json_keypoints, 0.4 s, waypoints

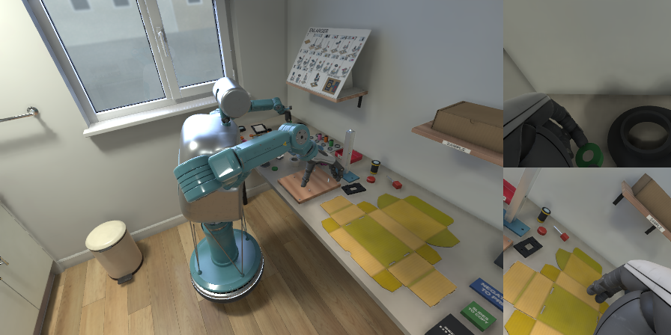R 382 -385 1042, 0 0 -100, 100 0 0, 96, tips 15 -12 123, 21 106 124, 4 106 125. L 668 589 794, 25 -16 -95, -54 -84 0, 13, tips 18 -27 106, 18 -65 108, 6 -44 67. Base. Camera 49 -941 1541, 15 81 -57, 97 -25 -9
{"right": {"points": [381.6, -384.9, 1162.2, 323.6, -384.9, 1042.2, 439.6, -384.9, 1042.2], "thumb": [15.0, -12.0, 123.1], "index": [21.2, 105.6, 124.3], "middle": [4.1, 106.3, 125.3]}, "left": {"points": [637.2, 608.4, 908.7, 659.0, 575.7, 794.1, 676.5, 603.2, 794.2], "thumb": [17.6, -26.8, 106.5], "index": [17.5, -65.1, 108.1], "middle": [6.4, -43.6, 66.8]}, "base": [0.0, 0.0, 0.000]}

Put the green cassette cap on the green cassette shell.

{"right": {"points": [381.5, -384.4, 1162.6, 323.5, -384.4, 1042.6, 439.5, -384.4, 1042.6]}, "left": {"points": [670.8, 517.8, 941.2, 691.1, 484.8, 826.7, 708.7, 508.2, 826.8], "thumb": [17.4, -27.8, 105.7], "index": [17.7, -62.0, 107.1], "middle": [6.4, -44.6, 65.8]}, "base": [-0.1, 0.0, 0.001]}
